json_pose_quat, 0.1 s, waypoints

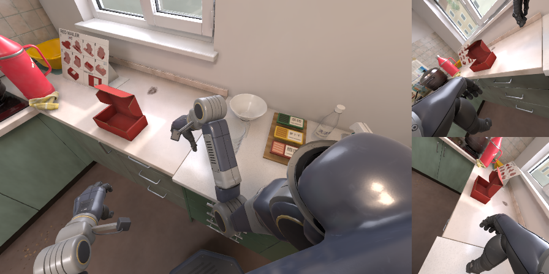R 484 -189 957, -3 -1 -100, 96 28 -4, 85, tips 15 -3 125, 21 97 126, 4 97 125, -13 98 122, -27 95 107. L 437 116 898, 31 -7 -95, -92 22 -31, 58, tips 15 -10 124, 21 -83 125, 4 -84 125, -13 -84 122, -27 -86 109. Base. Head -32 50. Camera 98 -41 1469, 54 -34 -77, -53 -85 0
{"right": {"position": [0.484, -0.189, 0.957], "rotation": [0.011, -0.602, -0.798, 0.014], "gripper": 0.085, "thumb": [0.015, -0.003, 0.125], "index": [0.021, 0.097, 0.126], "middle": [0.004, 0.097, 0.125], "ring": [-0.013, 0.098, 0.122], "little": [-0.027, 0.095, 0.107]}, "left": {"position": [0.437, 0.116, 0.898], "rotation": [0.100, -0.613, 0.774, -0.124], "gripper": 0.058, "thumb": [0.015, -0.010, 0.124], "index": [0.021, -0.083, 0.125], "middle": [0.004, -0.084, 0.125], "ring": [-0.013, -0.084, 0.122], "little": [-0.027, -0.086, 0.109]}, "base": [0.000, 0.000, 0.000], "head": [-0.557, 0.873]}

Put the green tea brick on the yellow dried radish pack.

{"right": {"position": [0.492, -0.215, 0.967], "rotation": [0.008, -0.627, -0.779, 0.015], "little": [-0.028, 0.098, 0.106]}, "left": {"position": [0.437, 0.117, 0.898], "gripper": 0.059, "index": [0.021, -0.084, 0.125], "ring": [-0.013, -0.085, 0.122]}, "head": [-0.546, 0.874]}
